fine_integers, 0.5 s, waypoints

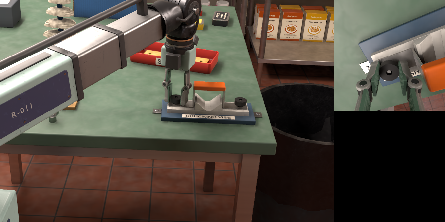R 573 -414 46, 0 0 -100, -34 -94 0, 28. Base. Camera -663 -397 653, 89 0 -46, 2 -100 4
57330,-41364,4575,-30930,5347,26,2840,0,0,0

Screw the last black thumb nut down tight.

57333,-41361,4653,-30644,6794,23,0,5,-19,0
